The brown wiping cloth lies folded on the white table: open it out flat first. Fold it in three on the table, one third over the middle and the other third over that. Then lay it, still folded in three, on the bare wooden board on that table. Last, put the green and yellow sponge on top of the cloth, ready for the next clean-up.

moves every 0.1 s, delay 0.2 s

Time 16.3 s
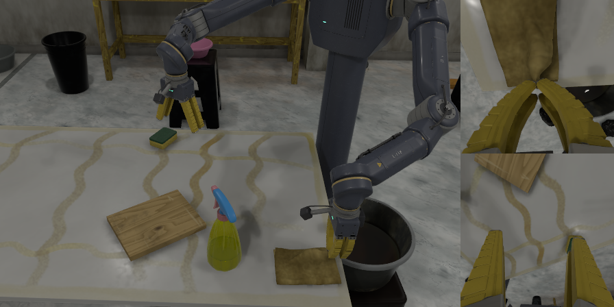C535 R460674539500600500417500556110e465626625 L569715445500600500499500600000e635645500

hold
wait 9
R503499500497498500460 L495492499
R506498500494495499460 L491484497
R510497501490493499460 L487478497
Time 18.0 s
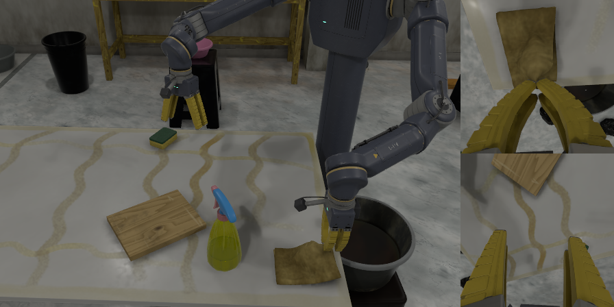C535 R464673539501599487412507547095e463630632 L564707444500600500499500600000e630641499

R514495501486490498500 L492464504
R514495501486490499500 L494462505
R513496501487490499500 L495461506
R513496501487490498500 L495461508501500499500
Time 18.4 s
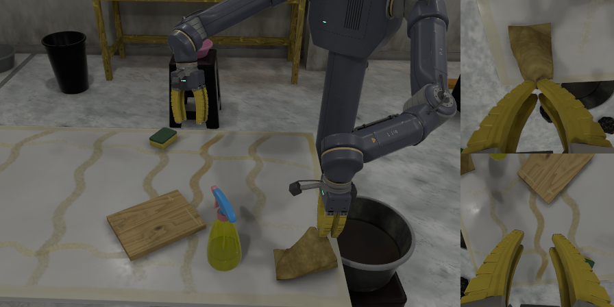C535 R470671540506595468406517531051e462638642 L560693444500600500499500600000e629635497

R514496501487490498500 L495462509
R514496502486490499500 L495463511
R514495501486490499500e508523518 L496463513
R514495501486490498500 L495461516501495501500
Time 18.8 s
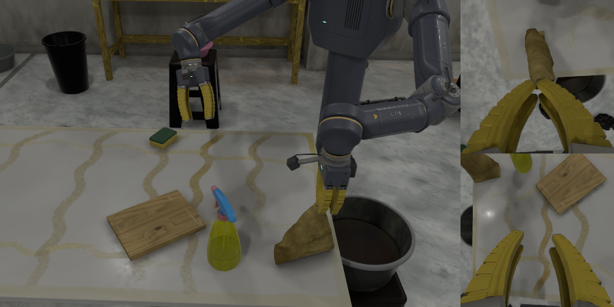C535 R475669540514587452403523513051e463646650 L558677447500600500499500600000e630628494

R514495501487490498500 L494460521501490501500
R513495502487491499500 L495460524502488501500
R513495502486490499500 L495460527502487501500
R514496502486490498500 L494461529502486501500
